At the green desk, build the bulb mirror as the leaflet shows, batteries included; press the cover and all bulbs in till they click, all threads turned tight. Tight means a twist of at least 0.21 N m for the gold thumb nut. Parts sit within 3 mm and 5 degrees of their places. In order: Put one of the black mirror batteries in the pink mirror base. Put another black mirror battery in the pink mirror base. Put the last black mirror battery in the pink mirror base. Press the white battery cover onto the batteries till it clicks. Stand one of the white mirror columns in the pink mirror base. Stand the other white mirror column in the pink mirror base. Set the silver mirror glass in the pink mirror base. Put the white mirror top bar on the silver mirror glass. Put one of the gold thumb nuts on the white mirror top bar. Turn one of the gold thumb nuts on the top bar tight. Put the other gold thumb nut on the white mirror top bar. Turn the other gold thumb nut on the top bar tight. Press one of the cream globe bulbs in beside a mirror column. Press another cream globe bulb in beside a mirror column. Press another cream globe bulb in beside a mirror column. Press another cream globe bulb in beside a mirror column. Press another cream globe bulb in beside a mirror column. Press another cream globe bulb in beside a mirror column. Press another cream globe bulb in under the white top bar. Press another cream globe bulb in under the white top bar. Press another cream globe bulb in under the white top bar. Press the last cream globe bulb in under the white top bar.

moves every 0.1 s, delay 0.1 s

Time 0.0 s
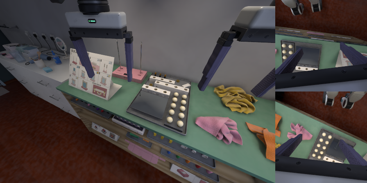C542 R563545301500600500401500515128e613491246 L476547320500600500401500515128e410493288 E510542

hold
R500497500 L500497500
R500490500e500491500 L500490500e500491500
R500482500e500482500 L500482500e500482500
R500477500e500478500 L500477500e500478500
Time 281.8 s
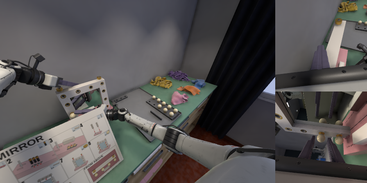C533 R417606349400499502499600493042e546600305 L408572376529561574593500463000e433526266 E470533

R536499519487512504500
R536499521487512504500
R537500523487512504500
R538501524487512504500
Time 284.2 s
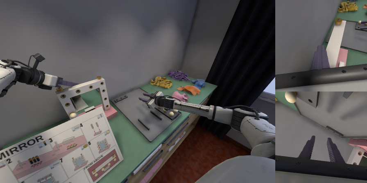C533 R513615411446540575430528435042e602568311 L408571376529561574593500463000e433525266 E470533

R533512516485511502500
R533512516485511502500
R533514515486511503500
R533516514486511503500
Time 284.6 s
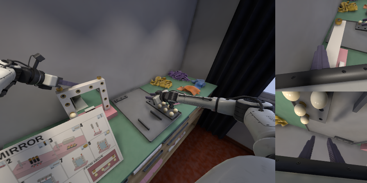C533 R526620417456552573420514442042e602560314 L408571376529561574593500463000e433525266 E470533

R532516514487511503500
R526513511489510502500
R518511507492507501500
R509506504496503501500
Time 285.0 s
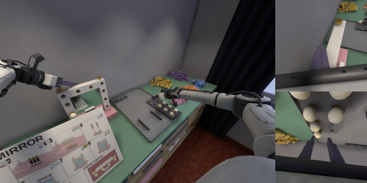C533 R539626422465564568411501454042e600559316 L408571376529561574593500463000e433525266 E470533

hold
R500501500
hold
hold
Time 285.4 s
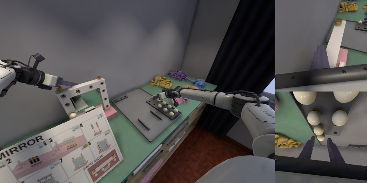C533 R540627423465564568411500454042e600559316 L408571376529561574593500463000e433525266 E470533

hold
R497505506500501499500
R495509512
R493511513
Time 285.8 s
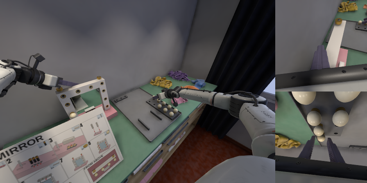C533 R539629425466565568411500455042e597560318 L408571376529561574593500463000e433525266 E470533

R494511512
R494510511
R496509510
R498506506
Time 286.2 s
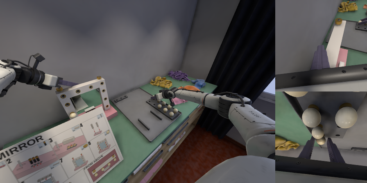C533 R536633430466565568411500455042e590564321 L408571376529561574593500463000e433525266 E470533

R499502502
hold
R499500501500500500460
R500501500500500500460
R500501500500500500460
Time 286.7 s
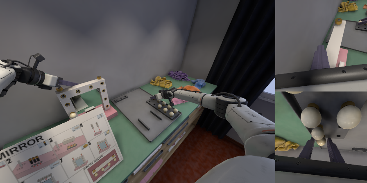C533 R536634430466565568411500455042e590564321 L408571376529561574593500463000e433525266 E470533

hold
R500500500500500500462
hold
hold
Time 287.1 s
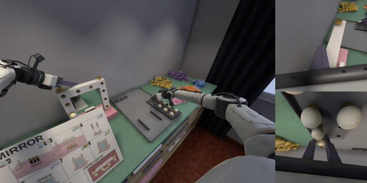C533 R536634430466565568411500455030e590564321 L408571376529561574593500463000e433525266 E470533

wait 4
R498489499501499500500
R495478496502498499500e511487497
R487477486505494498500e516486495
R478481476509490496500
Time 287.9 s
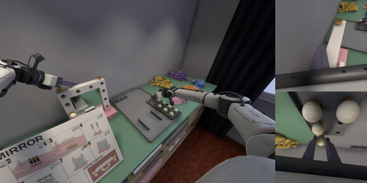C533 R535628429465563569412502453030e594560320 L408572376529561574593500463000e433526266 E470533

R474484471511487496500
R473484471511486496500
R474485472511485496500
R475487472511485496500
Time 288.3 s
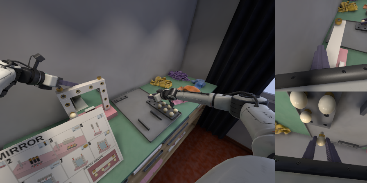C533 R524620416455554571423517439030e602560315 L408572376529561574593500463000e433526266 E470533

R476488473511485497500
R476488474511485497500
R475488475511485497500
R475488476510485497500
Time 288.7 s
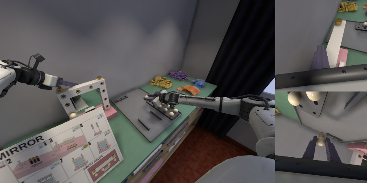C533 R514615404442545568439532427030e606560311 L408572376529561574593500463000e433526266 E470533

R476488476510485498500
R475488476511484498500
R473488476511484498500
R472487477510485499500
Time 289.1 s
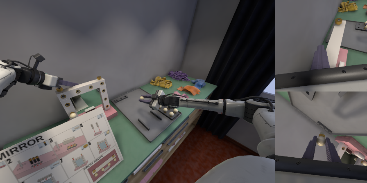C533 R503609394429537560458546422030e607560310 L408572376529561574593500463000e433526266 E470533

R472487477510485500500
R471488477511485500500
R469487477511485500500
R467486477511485501500
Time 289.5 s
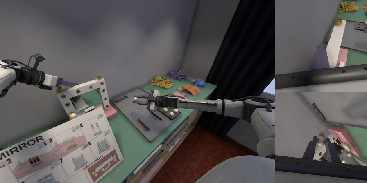C533 R489603382416528546479561423030e605561312 L408572376529561574593500463000e433526266 E470533

R465486477511485502500
R463486478511485503500
R461484478511485504500
R458485478511486504500
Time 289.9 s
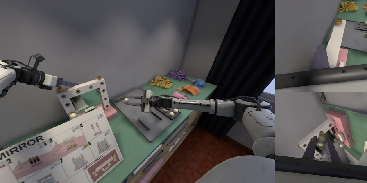C533 R475597373407519531491571430030e598564316 L408572376529561574593500463000e433526266 E470533

R455485478512488505500
R452485478512489506500
R451486479512490508500
R450488480511491508500
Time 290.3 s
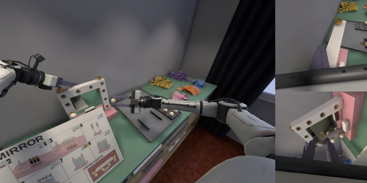C533 R455590363401507516497582443030e585572320 L408572376529561574593500463000e433526266 E470533

R450490480511493509500
R450491480512494509500
R450495480511496510500
R451497480511498510500
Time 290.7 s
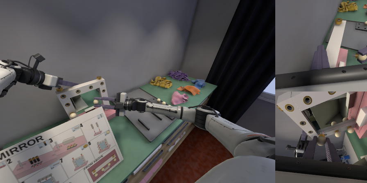C533 R433586354400491504490590458030e565584319 L408572376529561574593500463000e433526266 E470533

R452501479511499510500
R454503479511499509500
R463504482509500507500
R475504487506501505500
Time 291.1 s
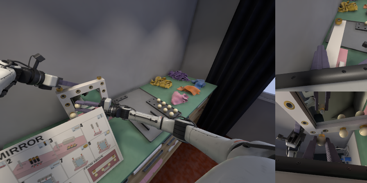C533 R413586344403476499478593472030e543594311 L408572376529561574593500463000e433526266 E470533

R488502494503501502500
R496501498
hold
hold
